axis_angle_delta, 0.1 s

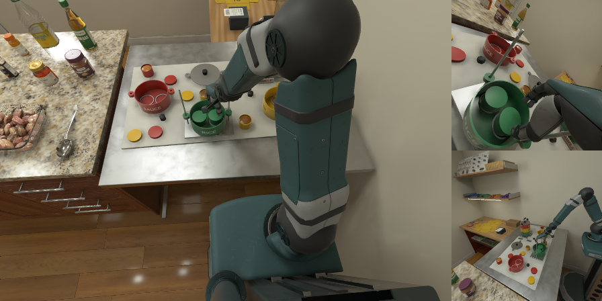R 537 170 121, 2 -2 -100, 94 35 1, 51, tips 15 15 124, 23 81 125, 6 81 125. Base. Head -4 62. Camera 4 168 764, 46 -3 -88, -7 -100 0

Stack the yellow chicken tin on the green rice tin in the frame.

position: 0.1 -1.0 5.3; rotation: 0.32 0.46 -0.83 4.1; gripper: 3.4; thumb: 0.0 1.0 0.0; index: 0.0 -1.0 0.0; middle: 0.0 -1.0 0.1
base: 0.0 0.0 0.0
